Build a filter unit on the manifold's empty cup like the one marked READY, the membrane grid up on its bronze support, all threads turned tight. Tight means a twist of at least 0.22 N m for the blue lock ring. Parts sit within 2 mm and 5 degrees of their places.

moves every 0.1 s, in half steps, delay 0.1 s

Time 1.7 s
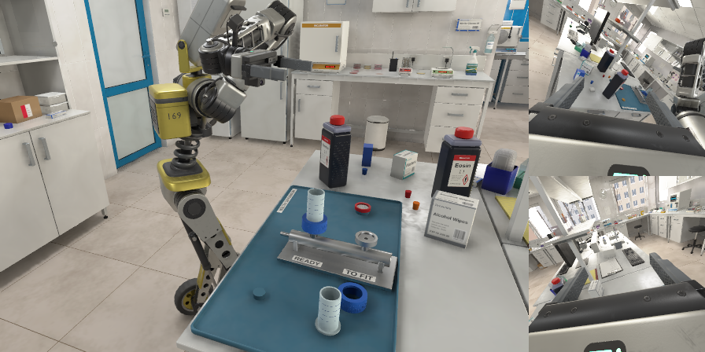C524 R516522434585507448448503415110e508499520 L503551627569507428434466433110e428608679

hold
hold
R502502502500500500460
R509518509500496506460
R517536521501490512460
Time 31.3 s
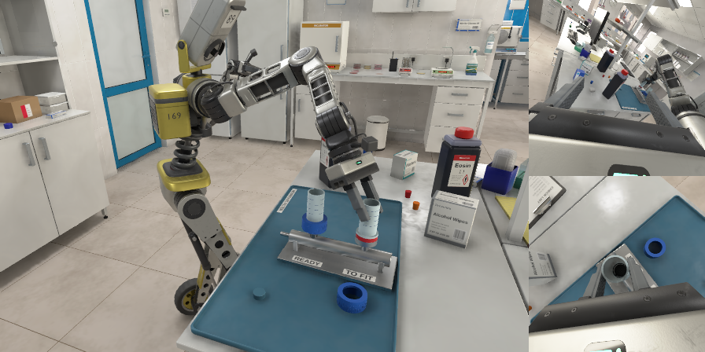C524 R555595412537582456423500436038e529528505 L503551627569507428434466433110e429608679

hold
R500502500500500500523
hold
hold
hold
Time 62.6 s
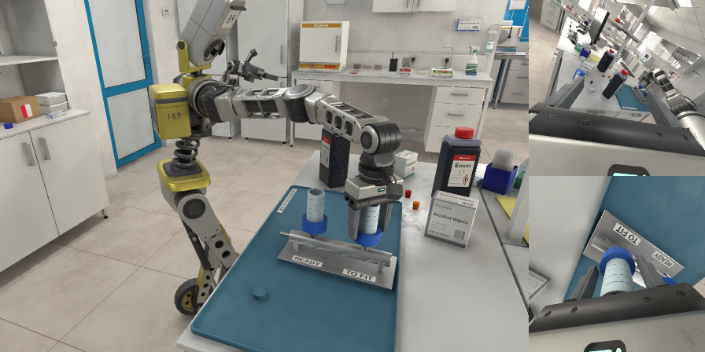C524 R554607414500600500411500455068e523548479 L503551627569507428434466433110e429608679

R500500500500390500500
R500500500500390500500
R500500500500388500500
R500500500500388500500
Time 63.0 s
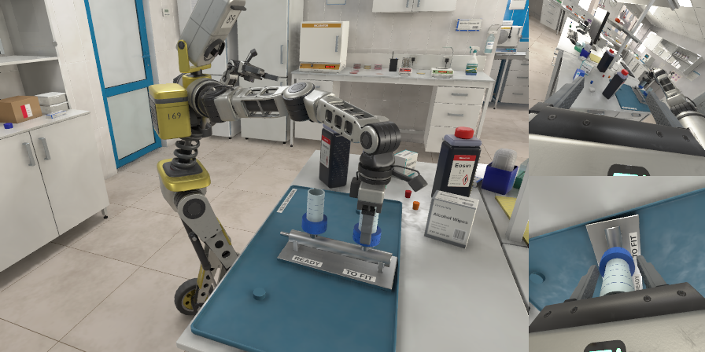C524 R554607414500600500472500404068e522547479 L503551627569507428434466433110e429608679

R500500500500390500500
R500500500500390500500
R500500500500388500500
R500500500500388500500
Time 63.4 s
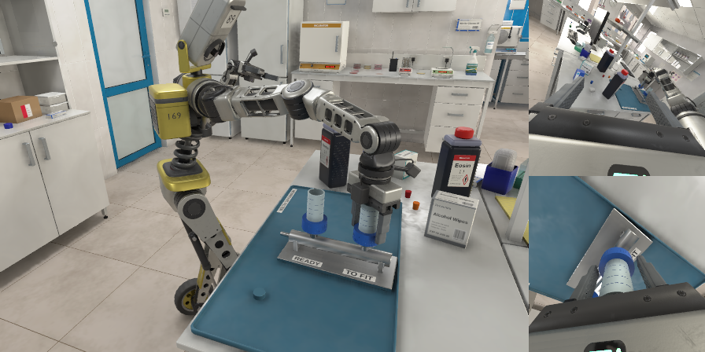C524 R554607414500600500551500414068e522546478 L503551627569507428434466433110e429608679

R500500500500388500500
R500500500500390500500
R500500500500396500500
R500500500500434500500
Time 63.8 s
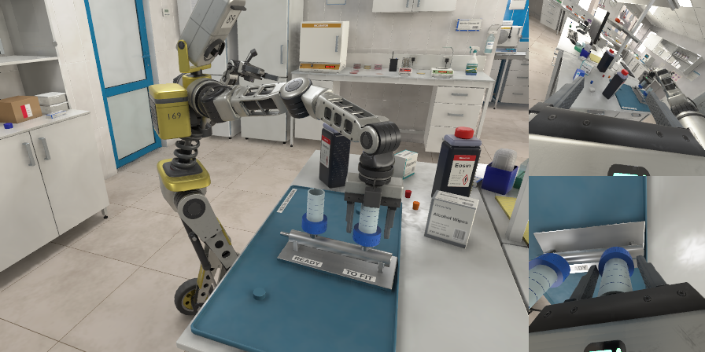C524 R554607414500600500598500479068e521544478 L503551627569507428434466433110e429608679

R500500500500476500500
hold
R500500500500500500482
hold
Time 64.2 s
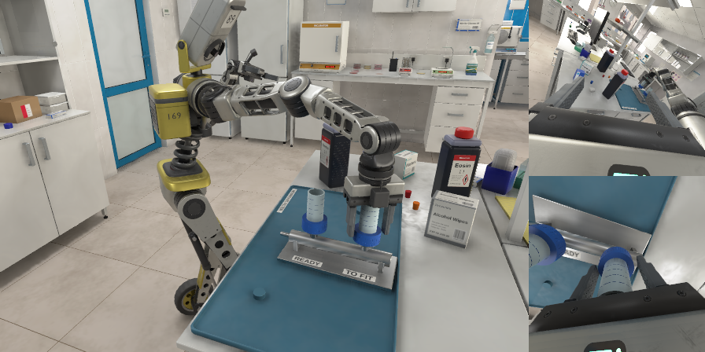C524 R554607414500600500600500509068e521544477 L503551627569507428434466433110e429608679

hold
hold
R502500500500508500500
R502500500500544500500
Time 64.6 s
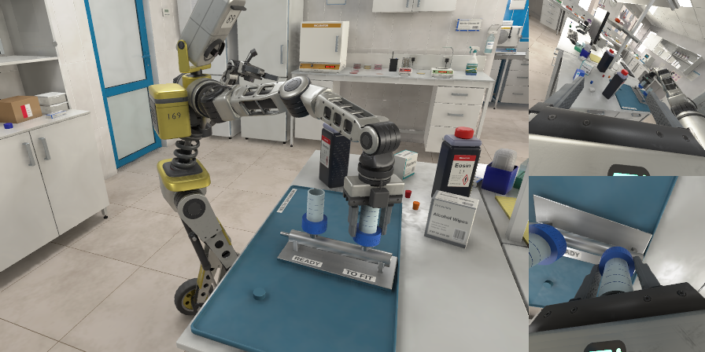C524 R554607414500600500600500509057e521544477 L503551627569507428434466433110e429608679

R502500500500582500490
R502500500500602500500
R502500500500606500500
R502500500500606500500
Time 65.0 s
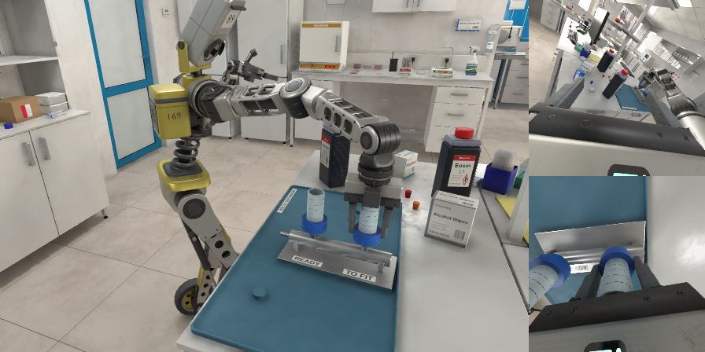C524 R554607414500600500592500460057e521545478 L503551627569507428434466433110e429608679

R502500500498606500500
R502500500500606500500
R502500500500606500500
R502500500500604500500
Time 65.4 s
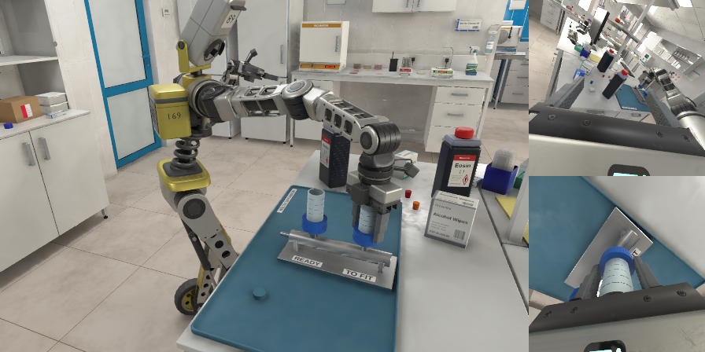C524 R554607414500600500537500407057e522546478 L503551627569507428434466433110e429608679

R502500500500604500500
R502500500500606500500
R502500500498606500500
R502500500498604500500
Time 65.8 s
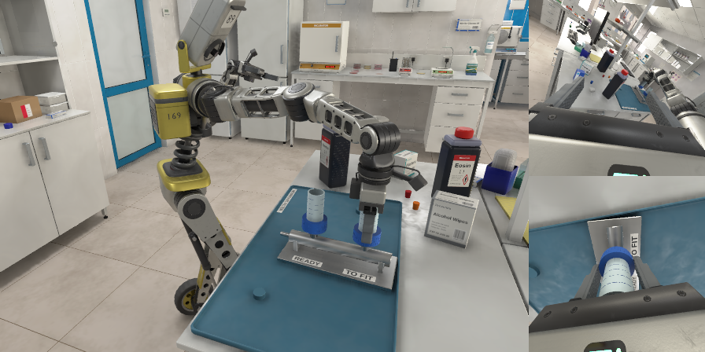C524 R554607414500600500461500408057e523548479 L503551627569507428434466433110e429608679

R502500500498604500500
R502500498498606500500
R502500498498606500500
R502500498498606500500
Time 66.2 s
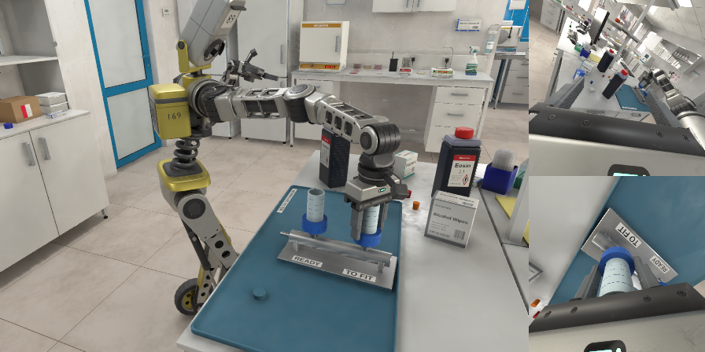C524 R554607414500600500408500461057e523549479 L503551627569507428434466433110e429608679

R502500498498606500500
R502500498498604500500
R502498500500604500500
R502498500500606500500
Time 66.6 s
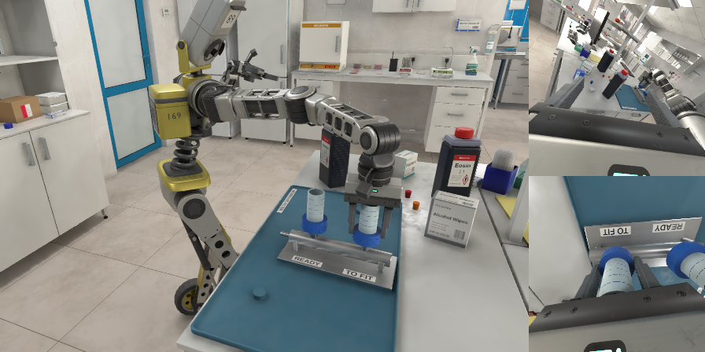C524 R554607414500600500407500537057e523550479 L503551627569507428434466433110e429608679

R502498500500606500500
R502498498500606500500
R500498500500604500500
R500498500498604500500
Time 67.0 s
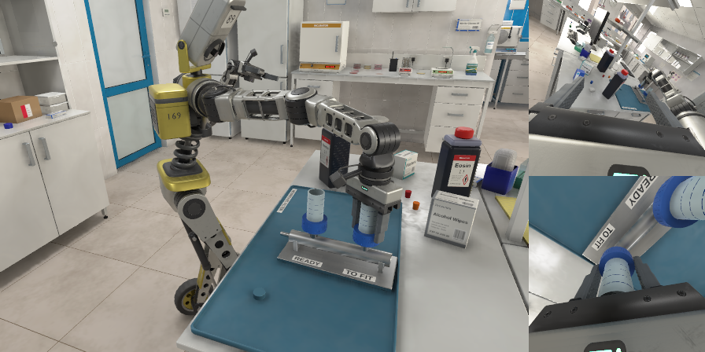C524 R554607414500600500460500591057e523550479 L503551627569507428434466433110e429608679

R502498500498602500500
R502498500500590500500
R500498500500576500500
R500498500500560500500
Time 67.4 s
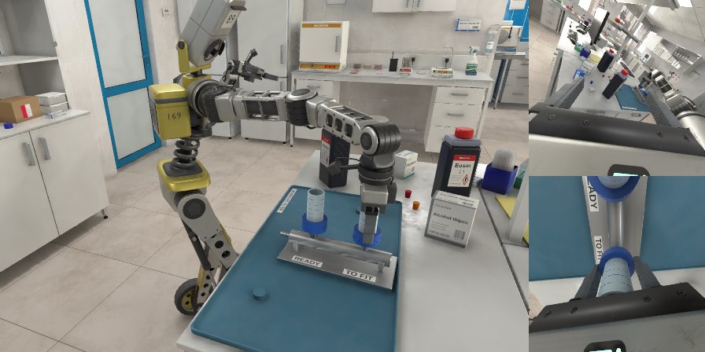C524 R554607414500600500530500595057e524551479 L503551627569507428434466433110e429608679

R500500500500546500500
R500500500500528500500
R498500502500514500500
hold
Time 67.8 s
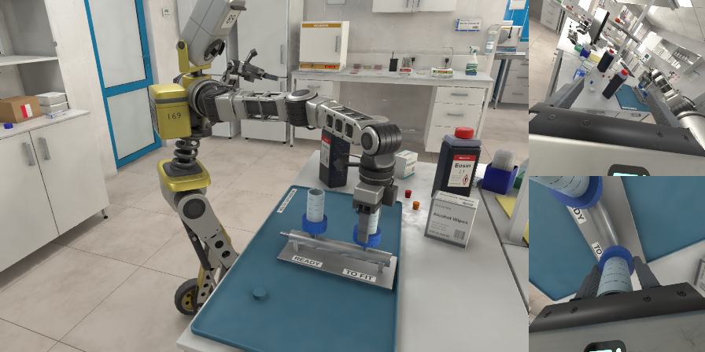C524 R554607414500600500558500582057e523552479 L503551627569507428434466433110e429608679

hold
hold
R498500502500514500500
R498500502500522500500
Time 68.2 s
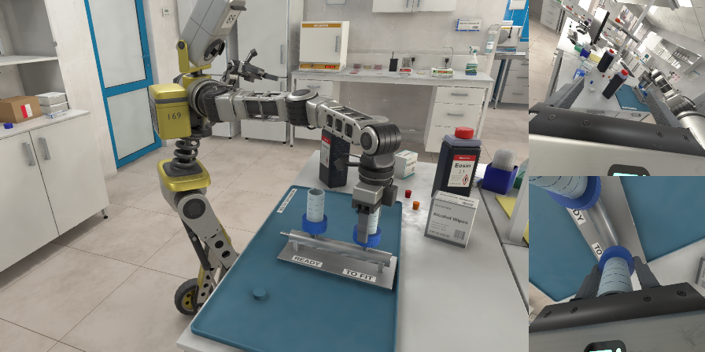C524 R554607414500600500559500581057e524551479 L503551627569507428434466433110e429608679

R500500502500518500500
hold
hold
hold
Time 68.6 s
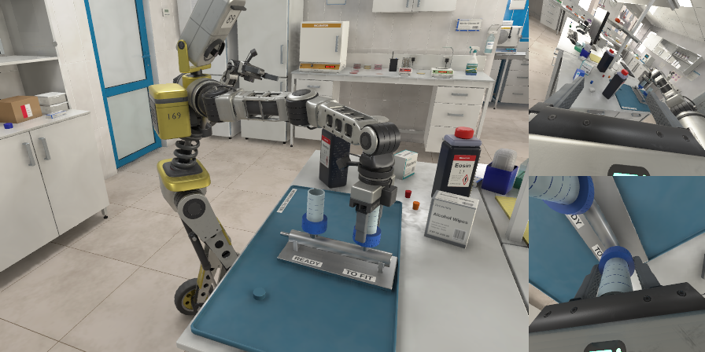C524 R554607414500600500566500576057e524551480 L503551627569507428434466433110e429608679

hold
R500500500500504500525
hold
hold
hold
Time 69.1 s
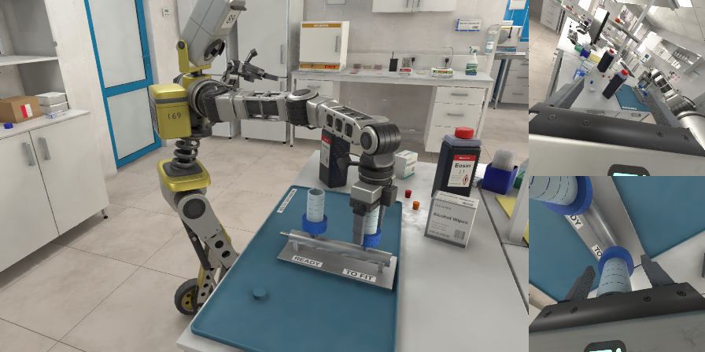C524 R554607414500600500566500575082e524551480 L503551627569507428434466433110e429608679

R500490500500498500500
R500474500500490500500
R500452500500482500500
R498432500500476500500
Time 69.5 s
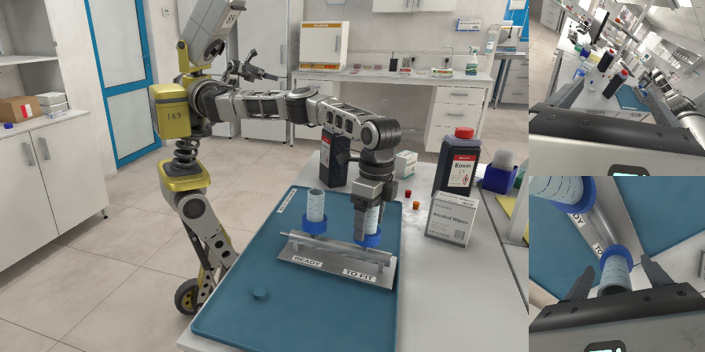C524 R554603414500600500563500578082e524550479 L503551627569507428434466433110e429608679

R498418500500470500500
R500412502500466500500
R498420504494470496500
R493434509487474491500
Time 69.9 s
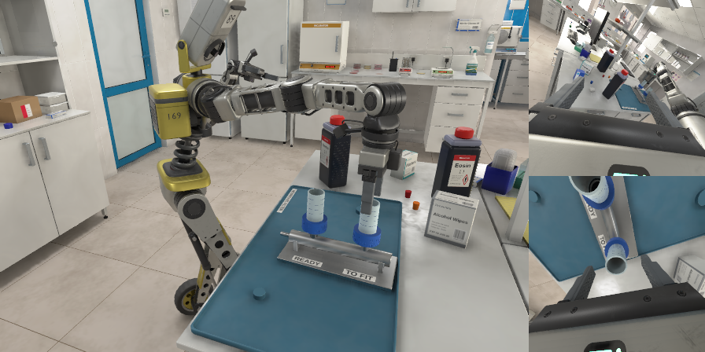C524 R554586414501600499544500590082e520542477 L503551627569507428434466433110e429608679

R491450515479480485500
R487466517475486482500
R485478517475492482500
R485482515475494482500
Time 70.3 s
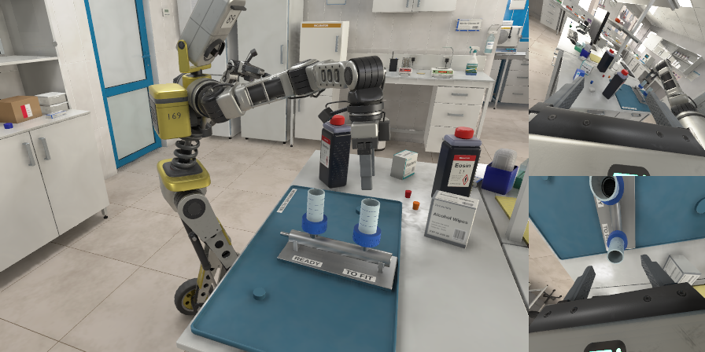C524 R552576417513598484533511594082e527534493 L503551627569507428434466433110e429608679

R487486515479494483500
R489490513483496487500
R491494509487498493500
R494496504494498496500e499490518
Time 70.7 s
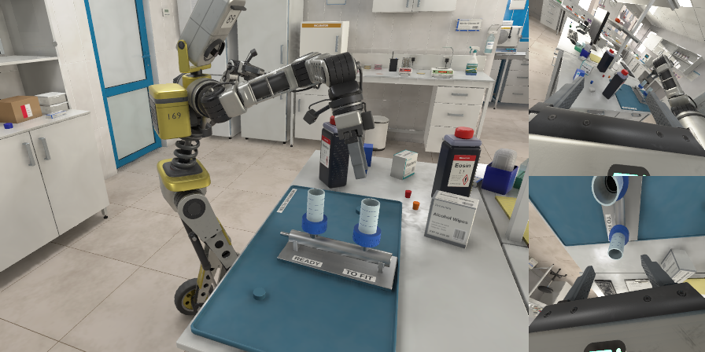C524 R549573420525592470531521593082e531531507 L503551627569507428434466433110e429608679

R498498500498500498500
R500498500
hold
hold
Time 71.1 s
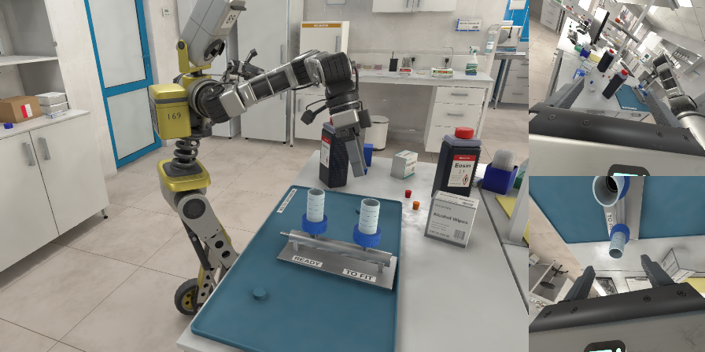C524 R549573420526591469531523592082e531530509 L503551627569507428434466433110e429608679

hold
hold
hold
hold
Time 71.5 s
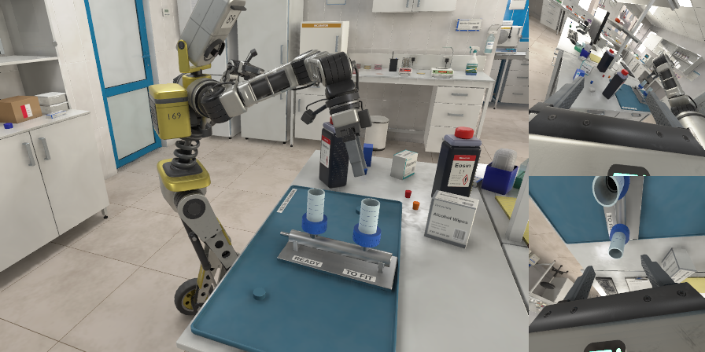C524 R549572420526591469531523592082e531530509 L503551627569507428434466433110e429608679

hold
hold
hold
hold
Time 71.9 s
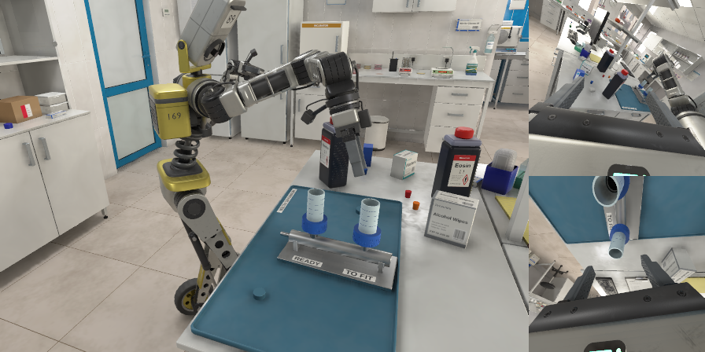C524 R549572420526591469531523592082e531530509 L503551627569507428434466433110e429608679

done
